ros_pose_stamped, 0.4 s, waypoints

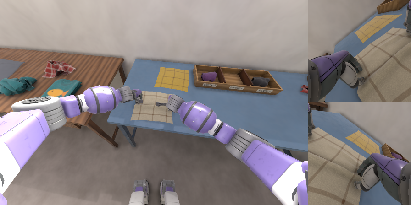R 510 -108 15, 2 0 -100, 97 -23 2, 28, tips 15 27 124, 21 70 125, 4 70 125, -13 70 122. L 559 106 14, 3 -1 -100, -97 23 -3, 21, tips 15 -31 123, 21 -67 125, 4 -68 125, -13 -70 122. Base. Head 0 54. Camera 121 0 600, 59 0 -81, 0 -100 0
right_pose: {position: {x: 0.5096, y: -0.1084, z: 0.0147}, orientation: {x: 0.783, y: 0.622, z: 0.008, w: 0.008}}
right_gripper: {position: 0.0280}
right_thumb: {thumb_x: 0.0151, thumb_y: 0.0268, thumb_z: 0.1236}
right_index: {index_x: 0.0208, index_y: 0.0696, index_z: 0.1254}
right_middle: {middle_x: 0.0043, middle_y: 0.0699, middle_z: 0.1253}
right_ring: {ring_x: -0.0126, ring_y: 0.0700, ring_z: 0.1217}
left_pose: {position: {x: 0.5591, y: 0.1064, z: 0.0138}, orientation: {x: -0.622, y: 0.783, z: -0.012, w: 0.008}}
left_gripper: {position: 0.0211}
left_thumb: {thumb_x: 0.0154, thumb_y: -0.0315, thumb_z: 0.1226}
left_index: {index_x: 0.0211, index_y: -0.0669, index_z: 0.1248}
left_middle: {middle_x: 0.0040, middle_y: -0.0683, middle_z: 0.1246}
left_ring: {ring_x: -0.0126, ring_y: -0.0696, ring_z: 0.1217}
base: {forward: 0.0000, left: 0.0000, turn_left: 0.000}
head: {pan: -0.001, tilt: 0.943}

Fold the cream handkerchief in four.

right_pose: {position: {x: 0.5101, y: -0.1083, z: 0.0141}, orientation: {x: 0.783, y: 0.622, z: 0.008, w: 0.008}}
right_gripper: {position: 0.0376}
right_thumb: {thumb_x: 0.0150, thumb_y: 0.0182, thumb_z: 0.1252}
right_index: {index_x: 0.0217, index_y: 0.0701, index_z: 0.1257}
right_middle: {middle_x: 0.0038, middle_y: 0.0701, middle_z: 0.1256}
right_ring: {ring_x: -0.0125, ring_y: 0.0701, ring_z: 0.1217}
left_pose: {position: {x: 0.5593, y: 0.1069, z: 0.0115}, orientation: {x: -0.622, y: 0.783, z: -0.010, w: 0.007}}
left_gripper: {position: 0.0384}
left_thumb: {thumb_x: 0.0151, thumb_y: -0.0210, thumb_z: 0.1249}
left_index: {index_x: 0.0213, index_y: -0.0739, index_z: 0.1262}
left_middle: {middle_x: 0.0040, middle_y: -0.0723, middle_z: 0.1262}
left_ring: {ring_x: -0.0126, ring_y: -0.0702, ring_z: 0.1217}
base: {forward: 0.0001, left: -0.0003, turn_left: 0.000}
head: {pan: -0.002, tilt: 0.942}
